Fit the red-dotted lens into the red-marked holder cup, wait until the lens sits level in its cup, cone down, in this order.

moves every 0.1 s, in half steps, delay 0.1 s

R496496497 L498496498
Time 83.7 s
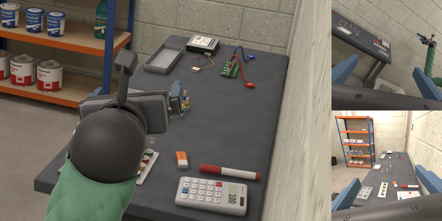C525 R497581444514507599596476489110e451676323 L344606570596507472476467409110e207648505

R498500510498502502500
R501506531495506505460
R503512555491508507460 L496498499
R504518572486510510463
R504524584484514511500
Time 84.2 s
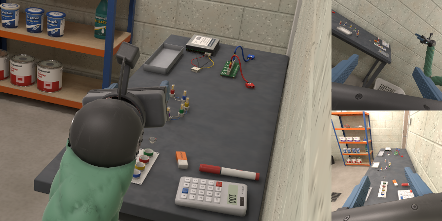C525 R498584455518515597597480485052e457671326 L344606570596507472476467409110e207648505

R504526592483516513500
R502528594482516513500
R502530594482516513500
R502532594482516513500
R502534592483516513500
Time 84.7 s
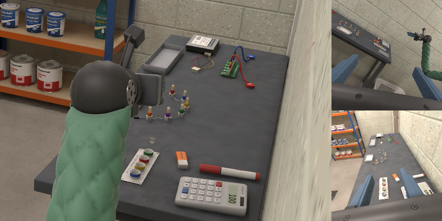C525 R499592478528531591596488475052e469661334 L344606570596507472476467409110e207648505

R501534589483516513500
R501536589482516513500
R501536587482514513500
R499538587483514513500e537440577
R500540583484514511500e531446578
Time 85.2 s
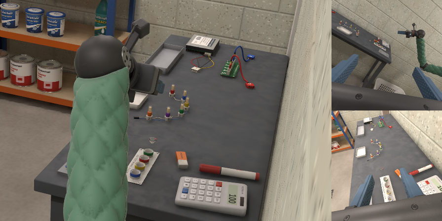C525 R500603503535549580593495462052e481646351 L344606570596507472476467409110e207648504

R503542578484514511500e512476593
R503546578483514513500
R501548579483514513500
R502552580482516513500
R503558578482516513500
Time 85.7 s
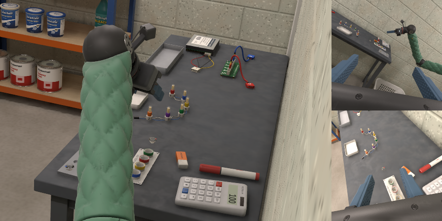C525 R502617525538565565587499450052e484640375 L344606570596507472476467409110e207648504

R504562572483514513500
R507570566483516513500
R510570559486514512500 L498496498
R509564544491508507500
R509550528e475520540
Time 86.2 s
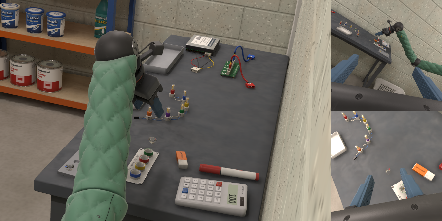C525 R505636543537579549580500439052e476644400 L344606571596507472476467409110e206648504

R507538517500502500500
R503520509
R500508502500500500500
hold
hold
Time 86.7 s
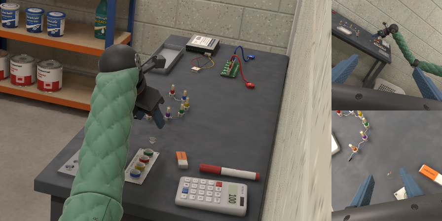C525 R506644547537579548579500439052e473647404 L344606570596507472476467409110e206648504

hold
hold
hold
R497492495
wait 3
R503510505500500500476
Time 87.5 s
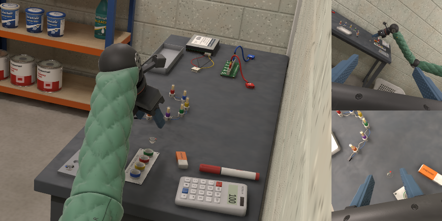C525 R506643547537579548579500439052e473647403 L344606570596507472476467409110e206648505

R510524512
R510534512
R508538510
R505532505
R502524502
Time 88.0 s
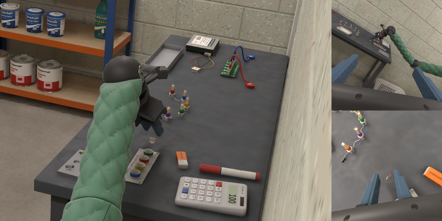C525 R509653550537579548579500439028e472649404 L344606570596507472476467409110e206648505

R498512500
R498506500
hold
hold
R496496497500500500488
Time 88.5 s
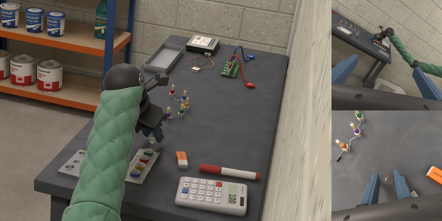C525 R509655550537579548579500439028e471650404 L344606570596507472476467409110e206648504

hold
R498494498
hold
hold
R498494500500500500496
R498490500
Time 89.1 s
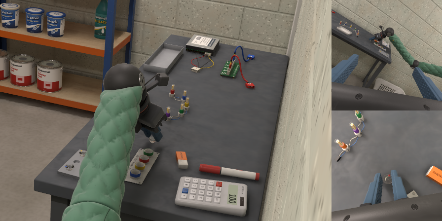C525 R509655550537579548579500439019e471650404 L344606570596507472476467409110e206648504

R496478497
R496466497
R497458493
R498460489
R497474491
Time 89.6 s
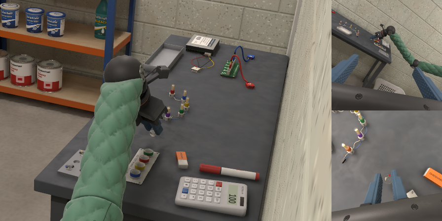C525 R509649549537579548579500439019e472648405 L344606570596507472476467409110e206648504

hold
hold
hold
R496482485
R493470468500502500500e501502494
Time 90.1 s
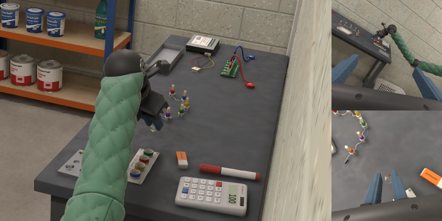C525 R509647548537580548579500439019e473647404 L344606571596507472476467409110e206648504

R488466449500504500500
R485472434500504500500
R485482424500504500500
R483496422500504500500
R487514435498504500500
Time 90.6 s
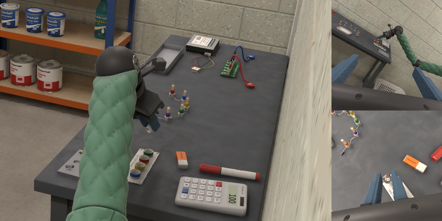C525 R506641533539579547577500436019e477646392 L344606570596507472476467409110e206648504

R492524452498504500500
R493526472e493518483
R496518487
R497510495 L496498499
hold
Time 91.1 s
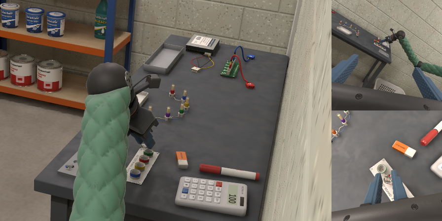C525 R504647524540579546576500435019e478649381 L344606571596507472476467409110e207648505

R498496498 L496496497
hold
R498498498
R498508500
R500518500
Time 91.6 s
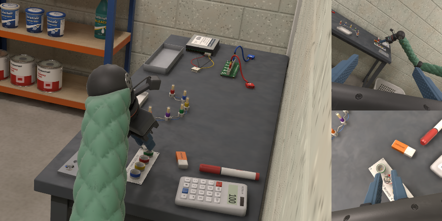C525 R504647524540579546576500435019e478649381 L344606570596507472476467409110e206648504

R500522500
R500520500
R498512500
R496504497
hold
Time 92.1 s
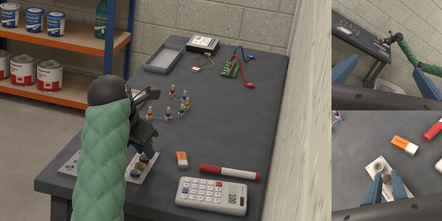C525 R505653524540580546576499435019e477651380 L344606570596507472476467409110e206648504

R498496500
hold
hold
R498496498500500500515
R498496498500500500510
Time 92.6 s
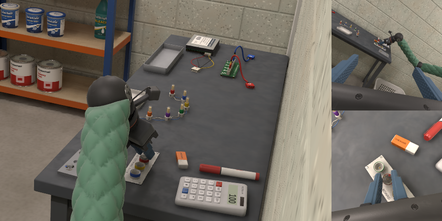C525 R505653524540580546576499435019e477651380 L344606570596507472476467409110e206648504

hold
hold
R496494497
R496486497
R496476497500500500540
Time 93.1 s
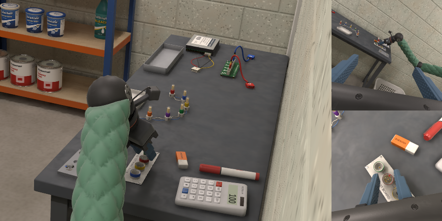C525 R504653524540580546576499435029e477651379 L344606570596507472476467409110e206648504

R495462493500500500540
R490450488500502500540
R481436479500502500524
R475430469
R472432465e506490501
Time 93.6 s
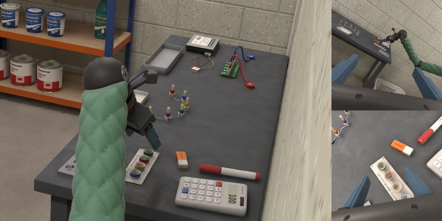C525 R502641521540580545575500434070e479647380 L344606570596507472476467409110e206648504

R469442466
R474458473
R481468479
R488482486
hold
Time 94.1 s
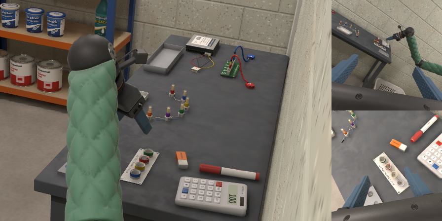C525 R496630514540580545575500434070e482644377 L344606570596507472476467409110e206648505

hold
R498496500
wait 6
R496496499
hold
hold
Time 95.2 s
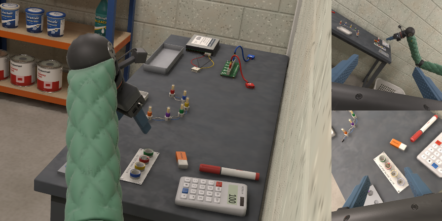C525 R496630514540580545575500434070e482643377 L344606570596507472476467409110e206648505

hold
hold
hold
hold
hold
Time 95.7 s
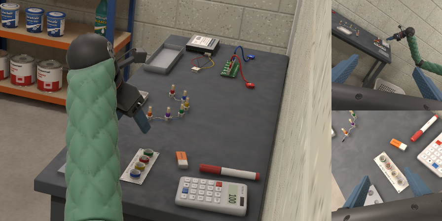C525 R495630514540580545575500434070e482643377 L344606570596507472476467409110e206648504

hold
hold
hold
hold
hold
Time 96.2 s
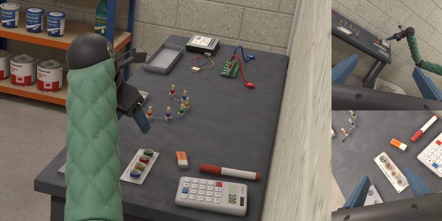C525 R495630514540580545575500434070e482643377 L344606570596507472476467409110e206648504

hold
hold
hold
hold
hold
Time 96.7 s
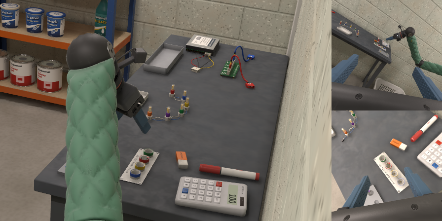C525 R495630514540580545575500434070e482643377 L344606570596507472476467409110e206648504

hold
hold
hold
hold
hold
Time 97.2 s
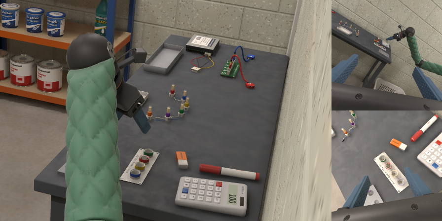C525 R495630514540580545575500434070e482643377 L344606570596507472476467409110e206648504

done
